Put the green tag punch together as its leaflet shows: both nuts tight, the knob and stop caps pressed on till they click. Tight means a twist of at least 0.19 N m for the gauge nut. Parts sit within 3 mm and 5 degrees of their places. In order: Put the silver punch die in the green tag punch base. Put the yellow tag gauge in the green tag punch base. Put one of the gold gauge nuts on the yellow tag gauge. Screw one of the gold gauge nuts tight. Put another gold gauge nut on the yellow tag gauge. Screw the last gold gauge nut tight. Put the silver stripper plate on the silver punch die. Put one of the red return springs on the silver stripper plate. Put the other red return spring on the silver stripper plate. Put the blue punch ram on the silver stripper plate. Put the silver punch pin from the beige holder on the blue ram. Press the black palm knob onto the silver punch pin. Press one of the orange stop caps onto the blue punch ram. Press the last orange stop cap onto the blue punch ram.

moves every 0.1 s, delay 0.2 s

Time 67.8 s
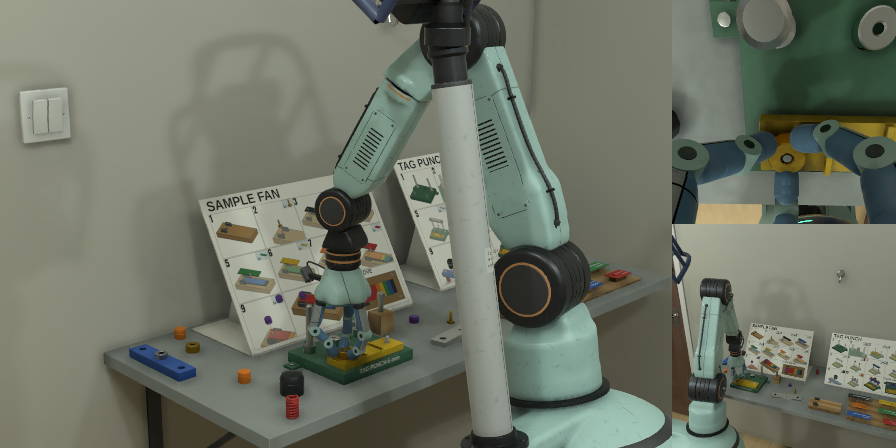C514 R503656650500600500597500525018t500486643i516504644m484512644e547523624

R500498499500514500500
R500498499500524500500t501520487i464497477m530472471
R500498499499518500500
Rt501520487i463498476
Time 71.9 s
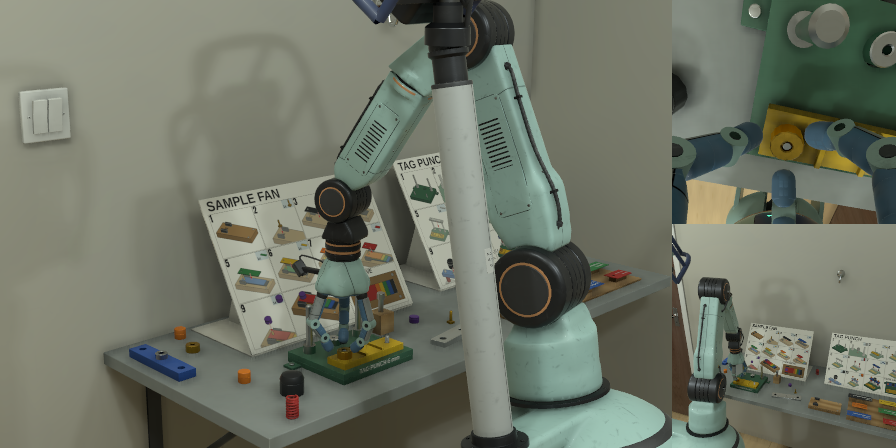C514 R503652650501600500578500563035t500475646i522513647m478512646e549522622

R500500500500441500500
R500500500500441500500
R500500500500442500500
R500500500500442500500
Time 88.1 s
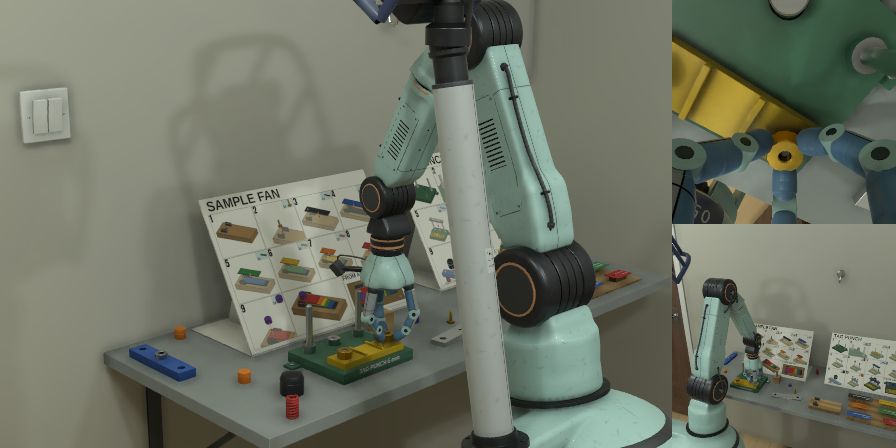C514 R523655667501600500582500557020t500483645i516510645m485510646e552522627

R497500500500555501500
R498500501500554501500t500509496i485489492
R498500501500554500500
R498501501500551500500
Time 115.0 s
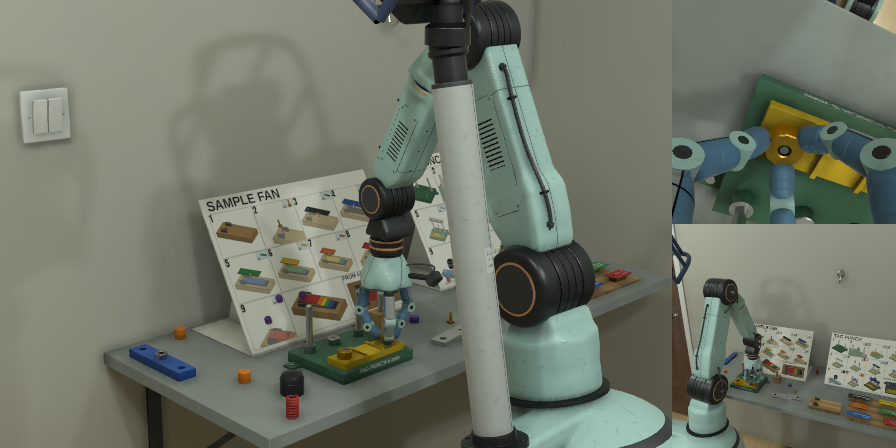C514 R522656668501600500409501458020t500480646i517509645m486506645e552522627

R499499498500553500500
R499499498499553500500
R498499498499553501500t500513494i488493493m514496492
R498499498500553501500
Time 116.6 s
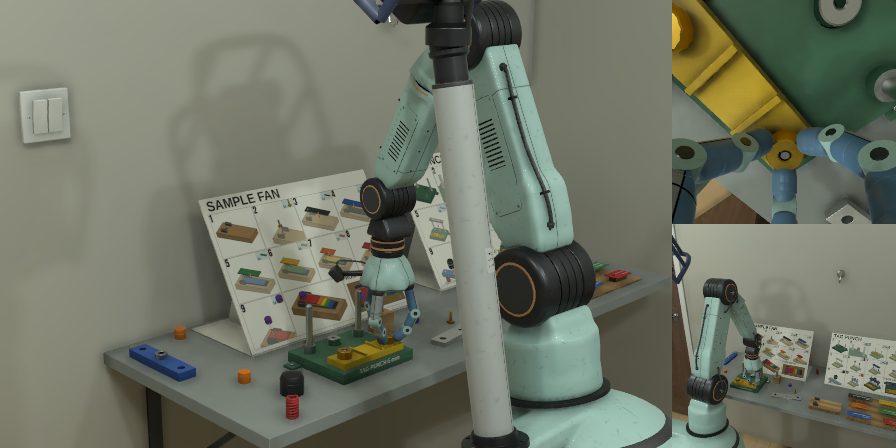C514 R523656667501600500544500590020t500483645i516510645m484509645e552522627

R497498500t500499500i501501500m499501500
Rt500498500i502501500m498501500
R498500500500500500500t500498500
R499500500
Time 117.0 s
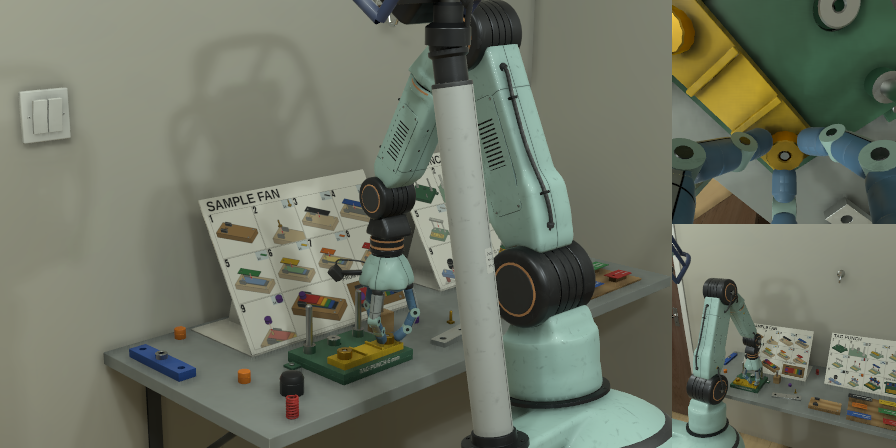C514 R522656667500600500544500590024t500482645i516510646m481511646e552522627

Rm502499499
hold
Rm503499499
hold
Rm503499499
Rt500503502i498498501m500499500
Rt500507502m499500500
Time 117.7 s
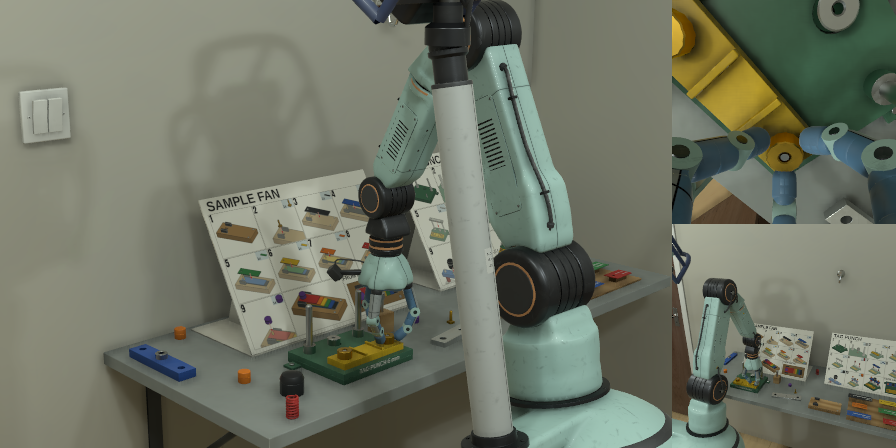C514 R522656667501600500544500590026t500480645i517511646m480512646e552522627

Rt500502501
Ri496497500
Ri496497500
Rt500502499i499499499
Rt500512495i487493492m513492494
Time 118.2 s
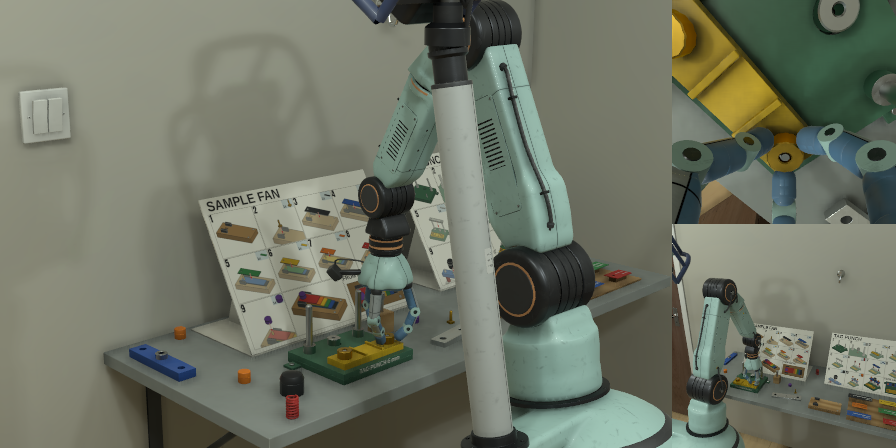C514 R522656667500600500544500590023t500482647i515509647m479512646e552522627

Rt500518492i480489487m521488489
R500500500500503500500t500521489i475486483m525486485
R500500500500514500500t500521488i474485482m526485484
R500500501500523500500
R500499500500516500500
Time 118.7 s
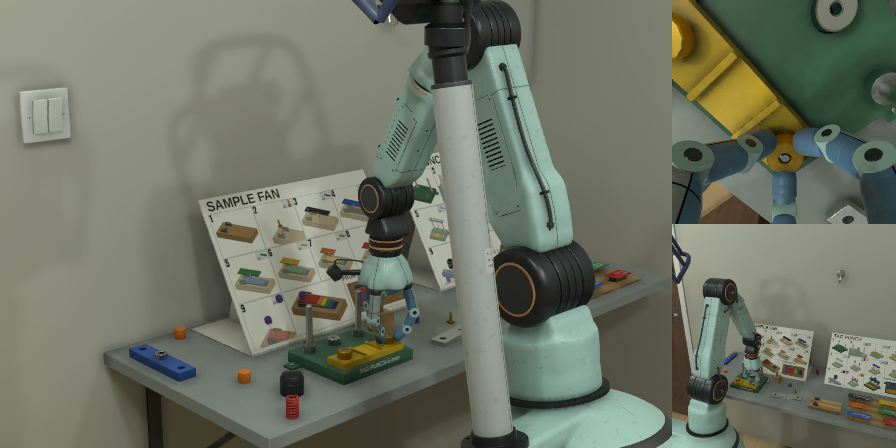C514 R522656667501600500552500585019t500486646i514507646m481512646e552522627

R501499500i474487482
hold
Rt500522487i472487480m526483482
R500500500500503500500t500526484i467485475m531480477
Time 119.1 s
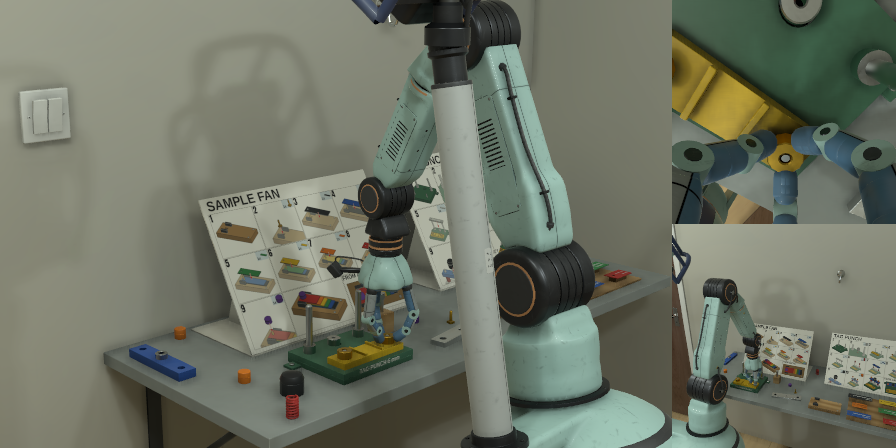C514 R522656667501600500564500577019t500486646i515506646m482512646e552522627

R500500500500515500500t500528481i464484471m534479473
R501499500500523500500t500525484i467485475m531480477
R501499500500516500500t500521488i471492482m526482482
Rt500523485i468493478m528478478
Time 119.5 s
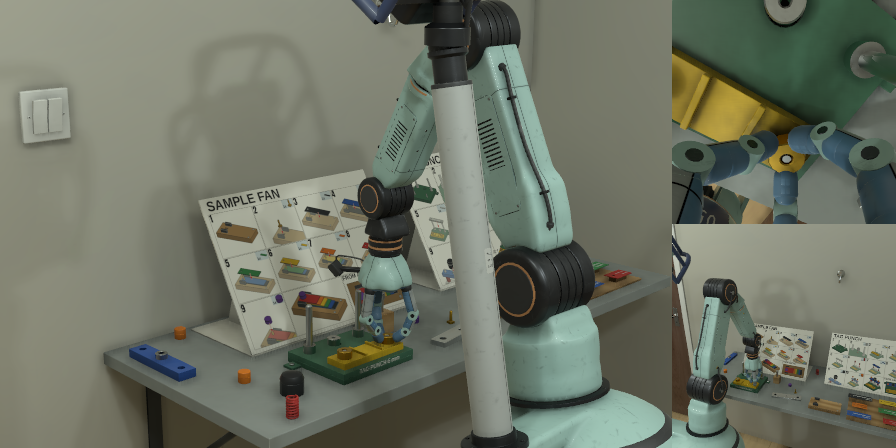C514 R522656667501600500577500564017t500487645i514503645m483513645e552522627

Rt500526483i465493475m531475474
Rt500527482i463493473m532474472
R501499500500503500500
R501499500500514500500i463494473m532473472
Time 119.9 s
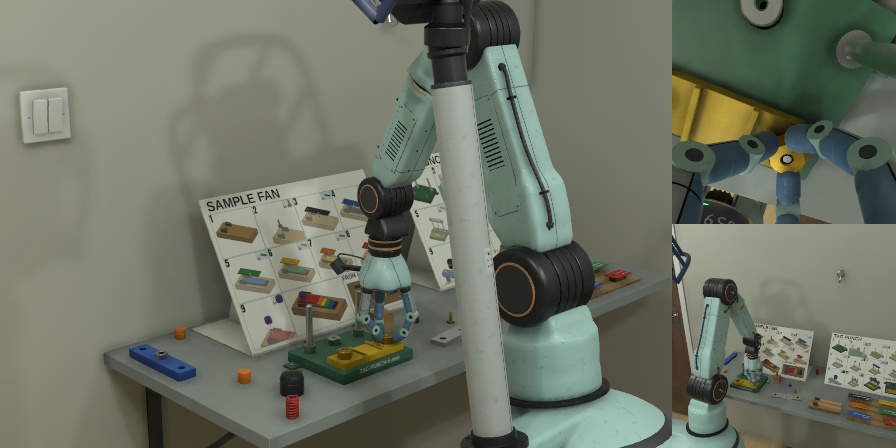C514 R522656667501600500580500560017t500487645i514502645m483514645e552522627

R502499500500522501500i463495474m531473473
R502499499500516500500
R502499499500506500500i463497474m530471472
hold
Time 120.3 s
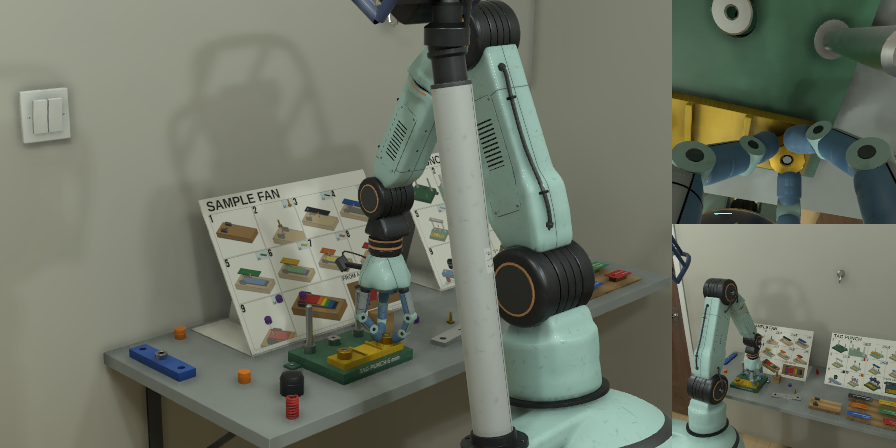C514 R522656668500600500591500541016t500488645i513501644m483515645e552522627

Rt501526482i462498474m530470472
R502499498500503500500
R502499498500514500500t501526483i462499475m530469472
R502499498500523500500
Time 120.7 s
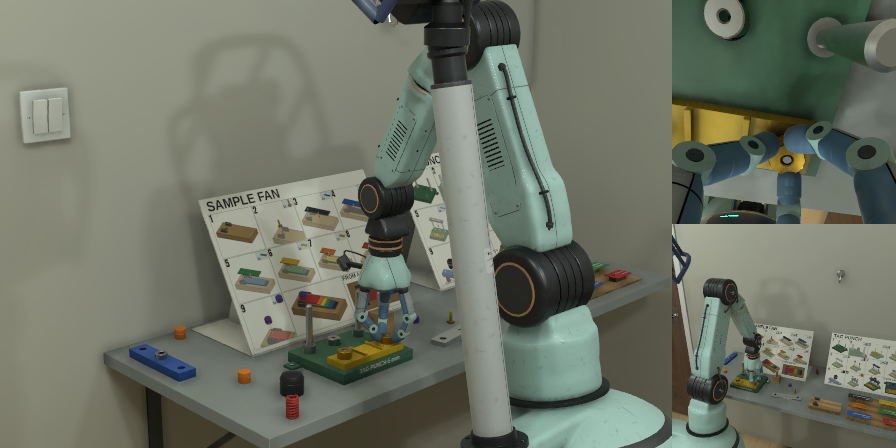C514 R522656668500600500592500538016t500488645i513501644m483515645e552522627

R502499498500517500500t501525483i461501474m529468471
hold
hold
R501499497499514500500t501525483i461503475m528467471
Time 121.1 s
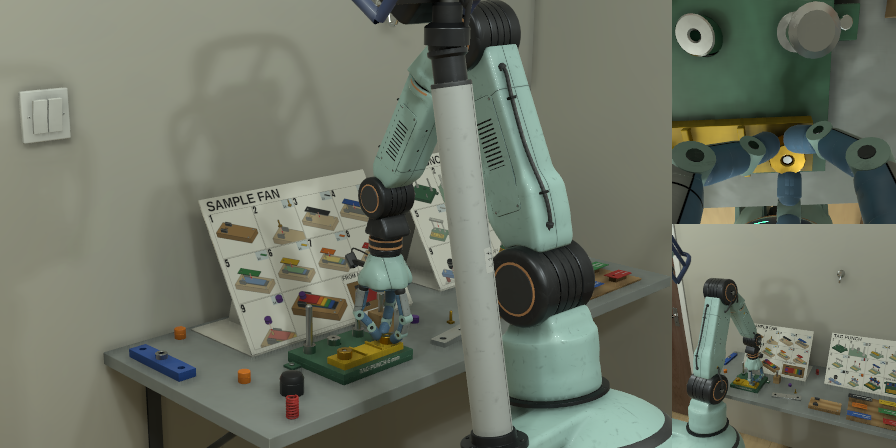C514 R522656668500600500598500518016t500488645i513501644m483515645e552522627

R501499497499525500500t501525484m528466471
R502499497500519500500t501524484i460504475
Rt501524484i460505475m527464470
Rt502524484i460506475
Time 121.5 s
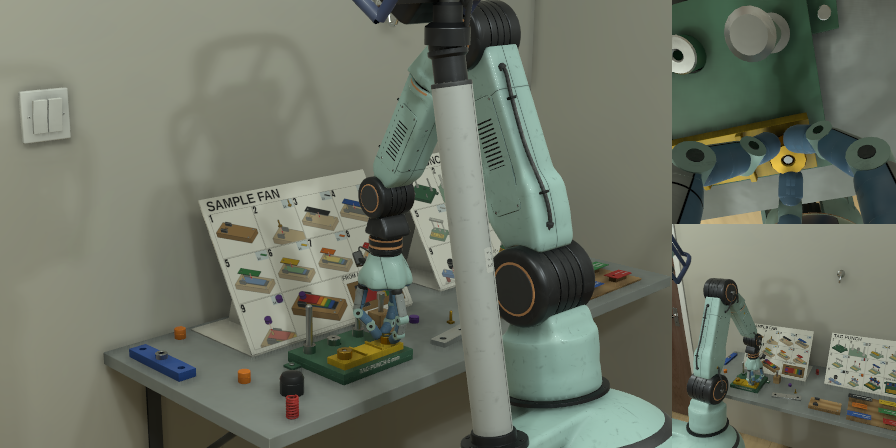C514 R522656668500600500600500496016t500488645i513501644m483516645e552522627

Rt502524484
R505502494498503499500t500515490i470486474m523502489
R507501492498513499500t500513491
R507501492498523499500
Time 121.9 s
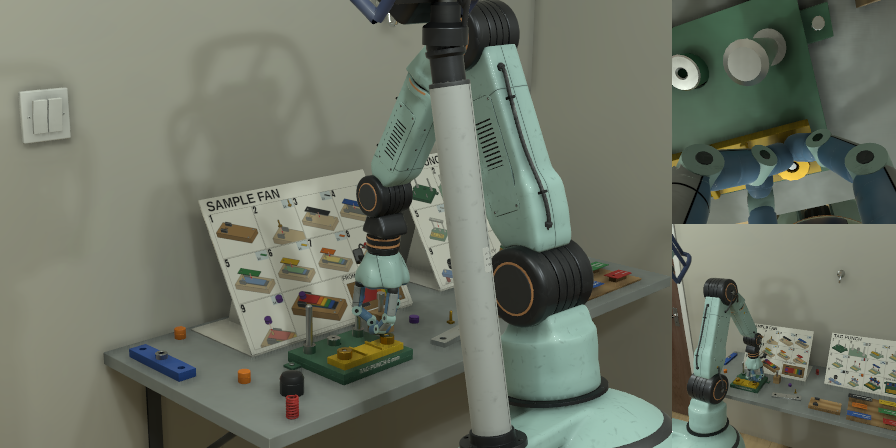C514 R520655670499600501600501493002t500499639i508504644m489487635e552522627

R506502492498517499500i473487476m523505489
R506502492498507499500t500511493i475490480m520507492
Rt500493505i499504501m500518508
Rt500500502i490499496m508514503
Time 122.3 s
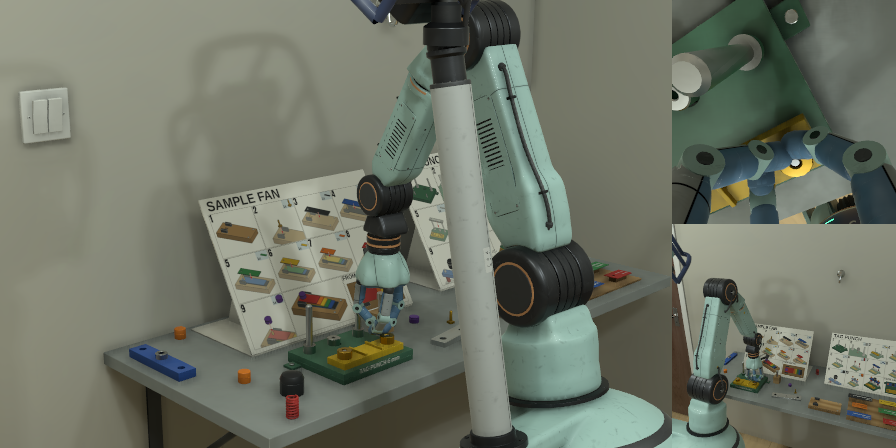C514 R520655669499600501596501471002t500498640i509501643m489488637e552522627

Rt500503500i487496493m511509500
Rt500494502i495501497m504507500
R504504495499500498500t500475505i512514502m486516504
R504498495t500465505i525521502m474523505
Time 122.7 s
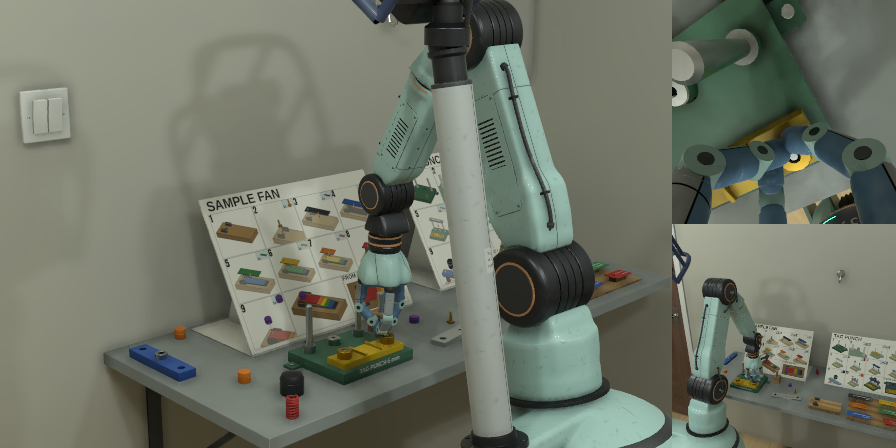C514 R521655669499600501596501470003t500496642i512500644m489495642e553522626

R505490498499501499500t500467504i526524502m472525504
R512479507499504500500t500479500i521517500m481517501
R520474517500506500500t500491500i508506500m493508500
R531479525500508500500
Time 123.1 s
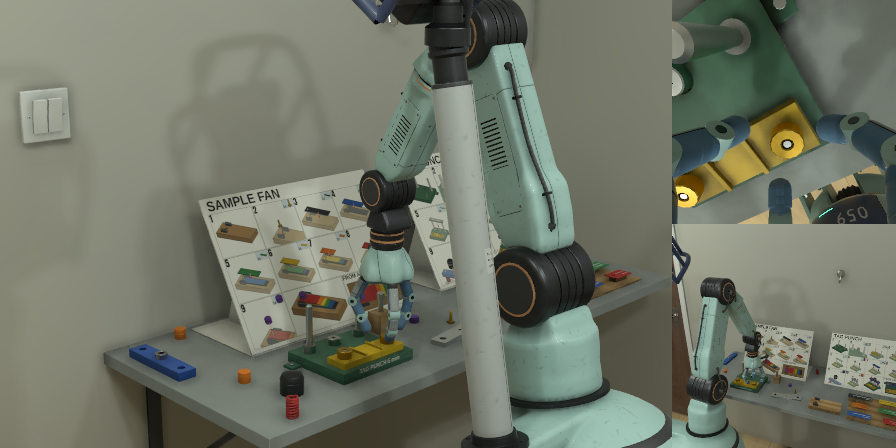C514 R524650669500600500595500468067t500460647i537521646m463519647e556520623

R540487532500510500500m501500500
R543494536500510499500i499499500
R544500536500510499500
R543508535501510499500
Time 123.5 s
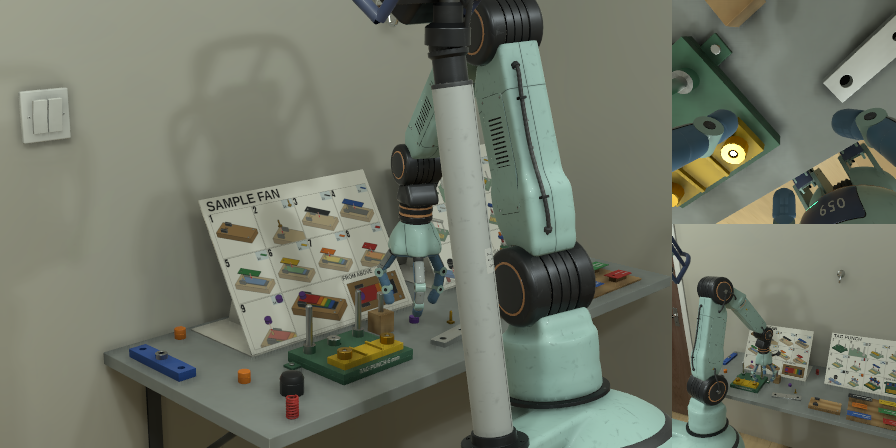C514 R540643681499600499589500455073t500456647i539522647m462522647e559519623

R541516533501509499500
R533528527500509499500
R524536520501509499500
R513533510501506499500
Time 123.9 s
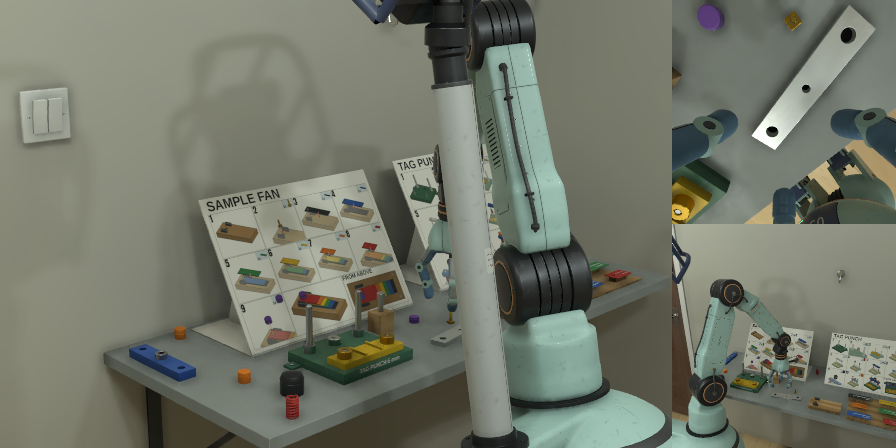C514 R557650695499600499582501443072t500456647i538522646m462522647e560524636

R505524503501503499500
R501512501
R500504500
hold
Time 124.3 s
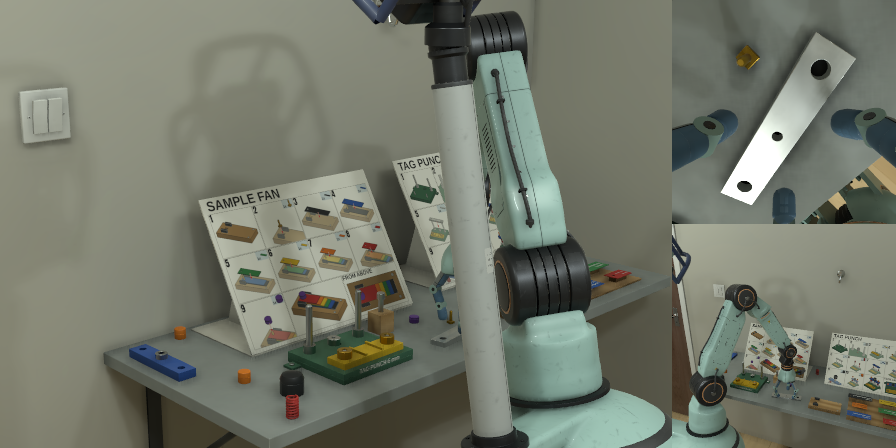C514 R560661697500600500578500438072t500456647i538522646m462522647e560528645

R500501500500501500500
hold
R500500500500500500500
R500501499t500506500i495497500m505497500
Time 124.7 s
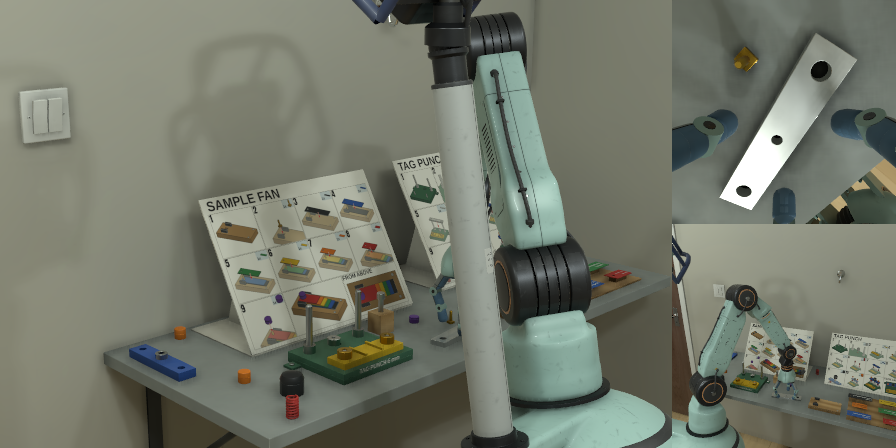C514 R560661697500600500578500437072t500456647i538522646m462522647e560528645

R498506498t500512500i490494500m510494500
R497511497500501500500t500512500i490494500m510494500
R498510498t500513500i490494500m511494500
R500506500t500513500i490494500m511494500
Rt500513500i490494500m511494500
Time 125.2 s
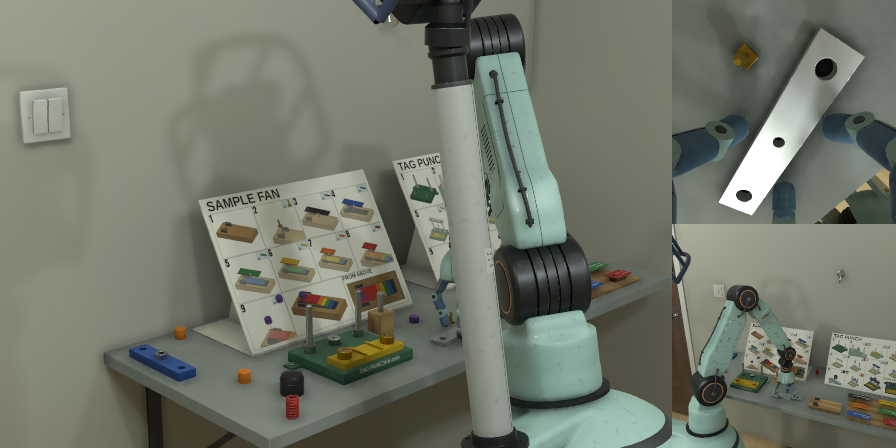C514 R560664696500600500577500437051t500468647i530517646m470517647e559529647

R500503501t500500499i501500500m511493500
Rt500506497i498497498m503497498
Rt500509496i494494497m506495497
Rt500514495i489492495m509493495
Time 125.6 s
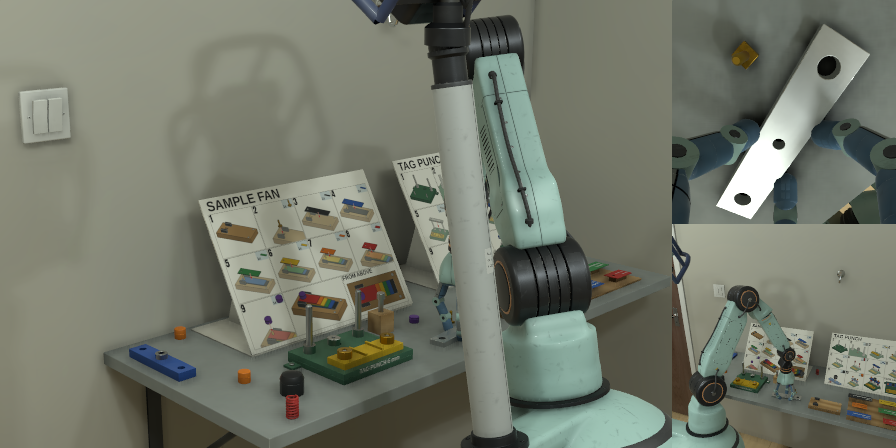C514 R559664696500600500577500437043t500471648i525516648m475516648e559529647

Rt500513496i490492496
Ri492492497
Rt500511497i495491498m506492498
hold
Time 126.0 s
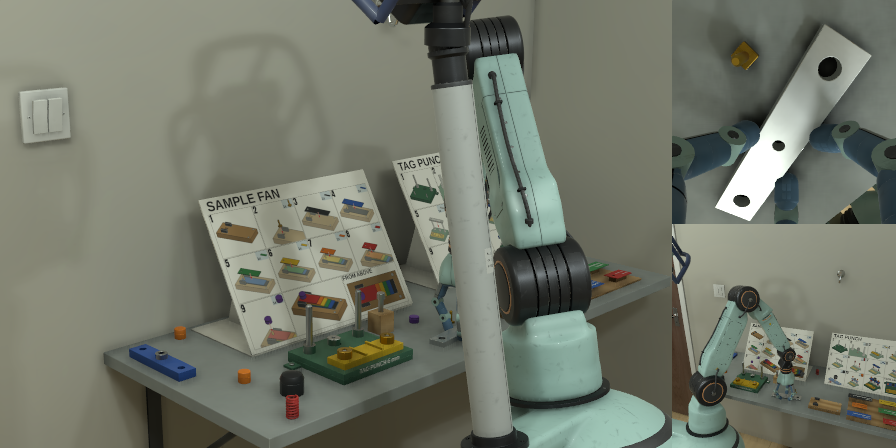C514 R559664696499600500577500437037t500473647i521516646m478516646e559529648

Rm504491498
Ri496490497
R500501501
R500495500500499499500
R500486500500495499500
R500472500500485500500t500513496i497491498m502492498
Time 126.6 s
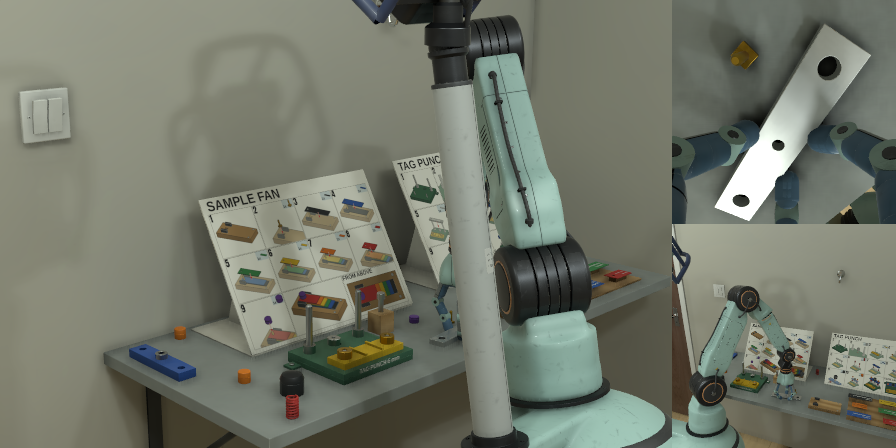C514 R560664696500600500578501437037t500472648i521515646m478515646e559529647

R500462500499475500500
R499457499499469499500
R498454499499465499500
R496452499500464499500
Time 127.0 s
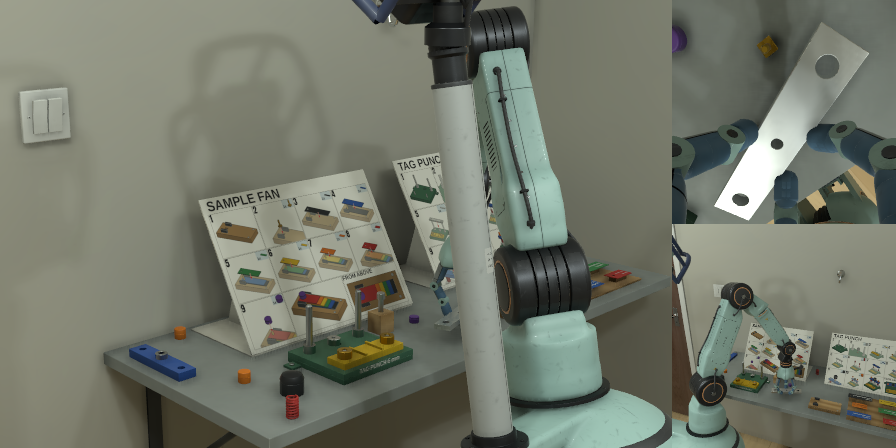C514 R559651696500600500592500460038t500471648i521514646m478514646e560523636

R495453497499464499500i498491497m501492498
R492454496499465500500
R488456496499465500500
R481460494499465500500
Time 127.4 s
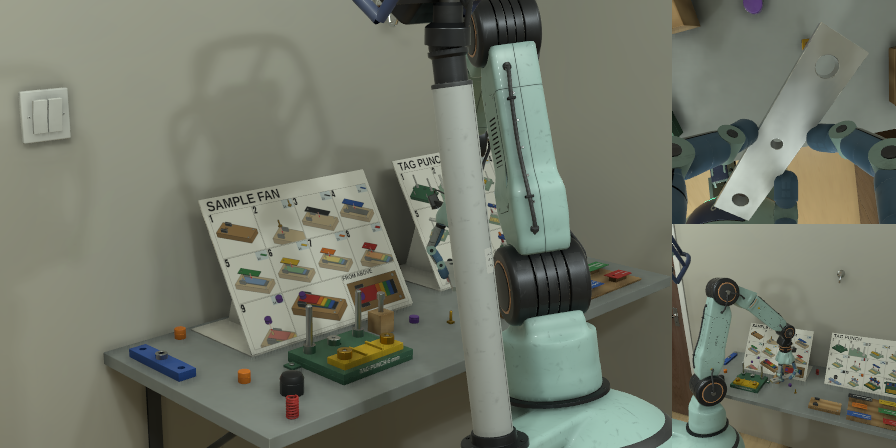C514 R557631695501600500599499513038t500471648i521514646m478514646e562519622

R473466491499464500500i493494497m507495497
R465480487499464500500
R459494485499465500500
R455501484498465500500
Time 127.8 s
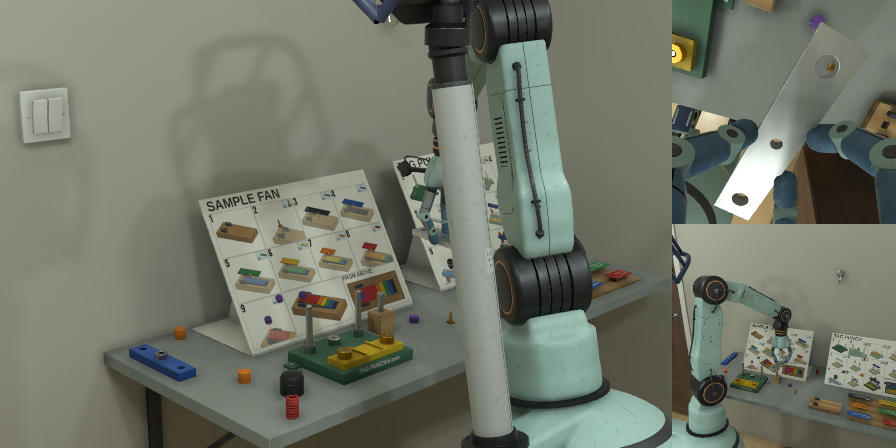C514 R548615692501600500578499562037t500472648i521514645m479515646e563517614

R455503484498465500500t500512496i494492497m505492497
R455505484499464501500
R456507485499465501500
R456509485498465501500
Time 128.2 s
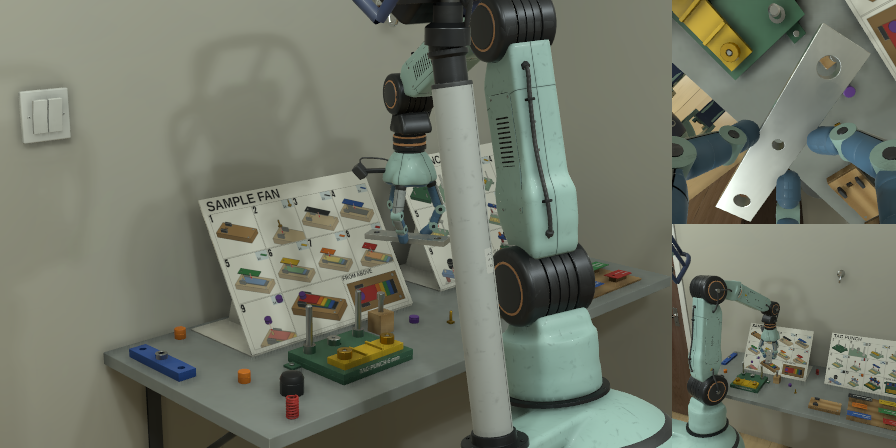C514 R529615686503600499535500594036t500472648i520515645m480515645e562517615

R457512485498465501500
R459517485499464501500
R462522486499464502500
R469528489498467502500
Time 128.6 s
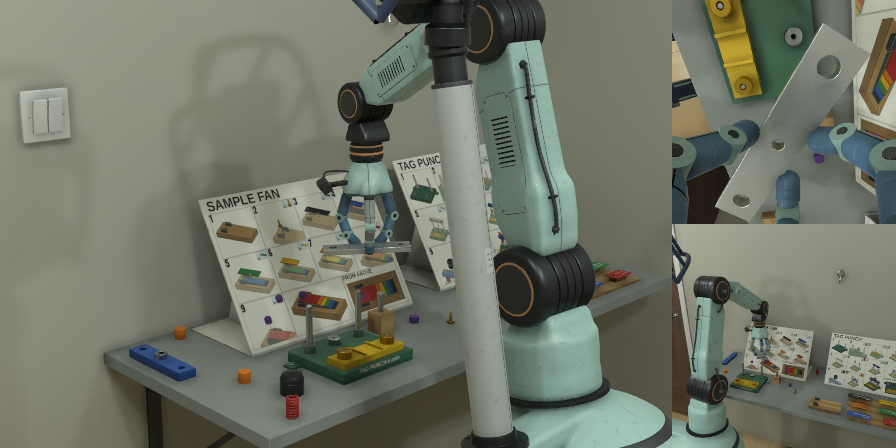C514 R510619680503600498481502598036t500472648i520515645m480515645e557519620

R478532493498470501500
R487528496499478501500
R495520498500488501500i495491498m504492498
R500510499500495501500
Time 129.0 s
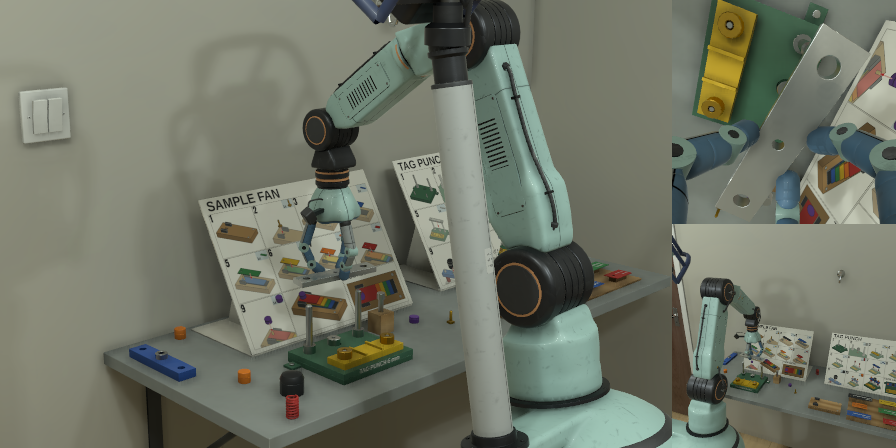C514 R498632676503600497438504578036t500472648i520515645m480515645e549523627

R501503500
hold
hold
R502502501498499500500
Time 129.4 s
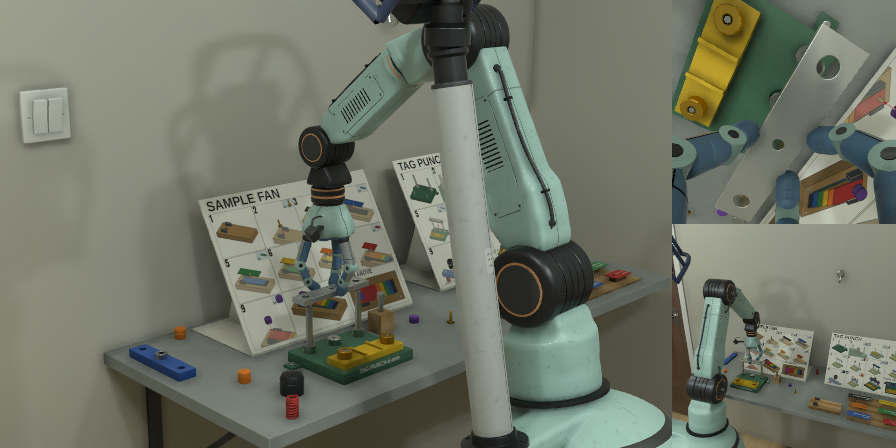C514 R498636675503600497432504574036t500472648i520515646m479515646e548523627

R503504502497499500500
R502506501
R502508500
R501513500
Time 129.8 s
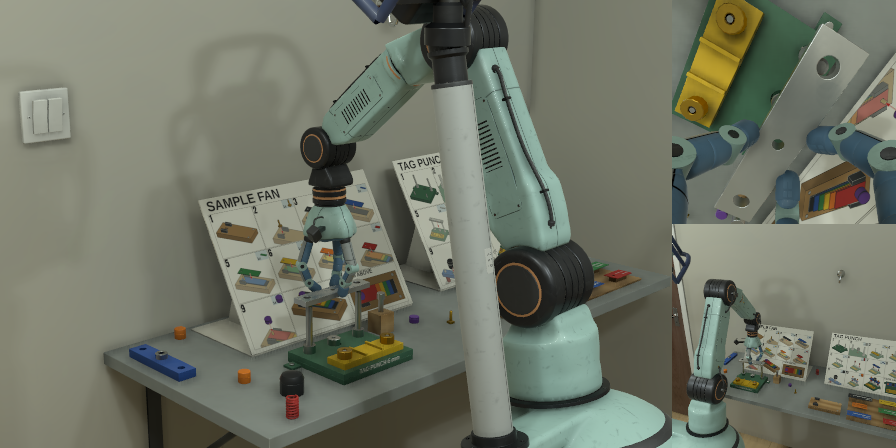C514 R498637676502600495432505573036t500472648i520515646m479515646e547524629

R500517500
R500521500i496491497m503491498
R500523500
R500524500i494493496m506494497
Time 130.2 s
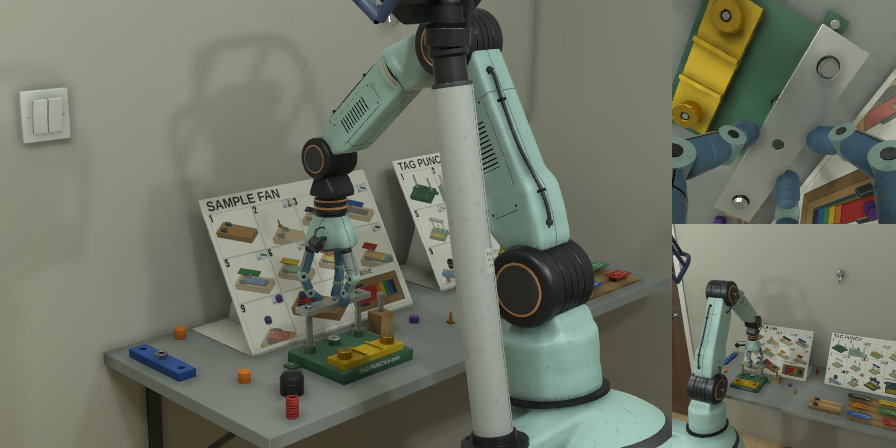C514 R499643676502600495432506573036t500472648i520515646m479515646e545526632

R500524500
R500519500
R500513500
R500507500
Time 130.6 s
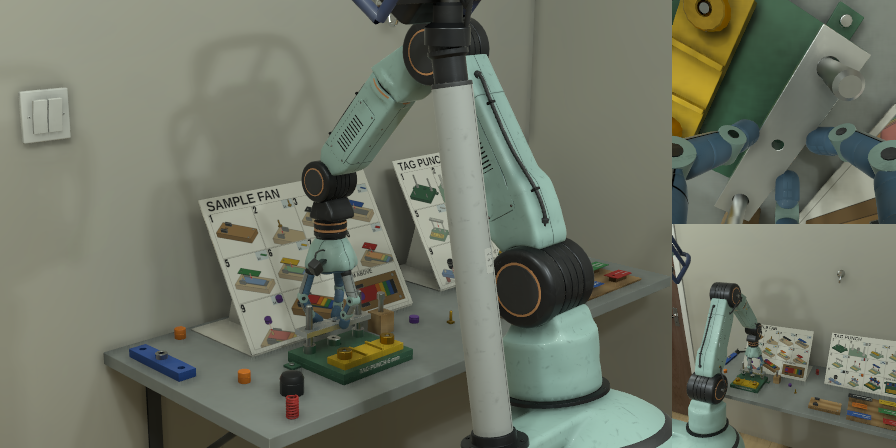C514 R499654676503600495432506573036t500472648i519515645m480515645e540529636

hold
hold
Rt500509497i497495499m503495499
Rt500503499i499498499m501498499
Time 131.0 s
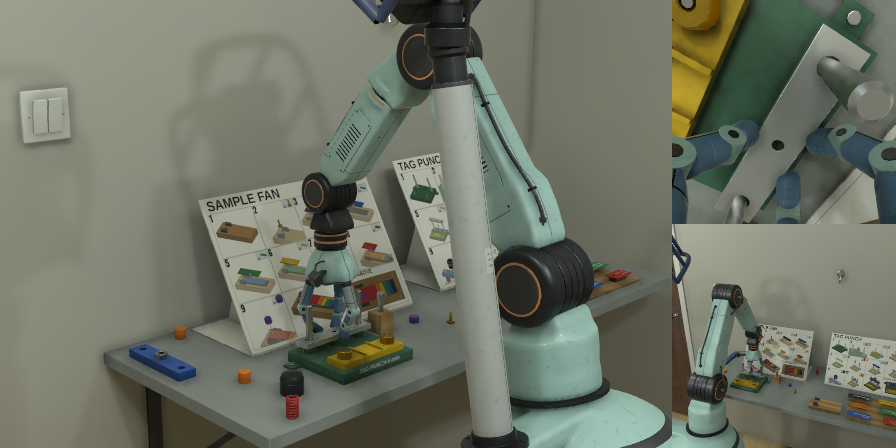C514 R499656676503600495432506573035t500472648i519515645m481515645e540530637

Rt500499500i501500500m499500500
Rt500497500i503501500m497501500
Rt500495500i504502500m495502500
R500500500t500491499i511504501m489504501
R500495500t500494499i511503501m489503501
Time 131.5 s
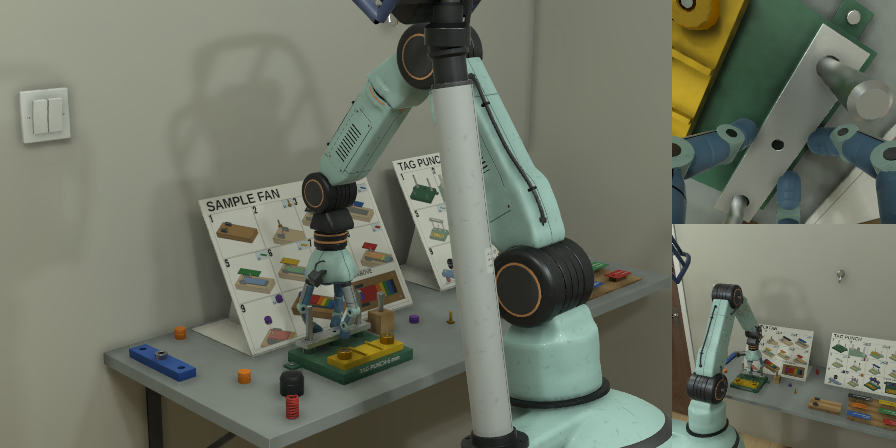C514 R499656676502600495432506573040t500469648i520516645m479516645e540530637

R500487500t500497499i507501501m494501501
R500476498m498499501
R499466494t500501499i501499500
R497460486501500500500t500501500
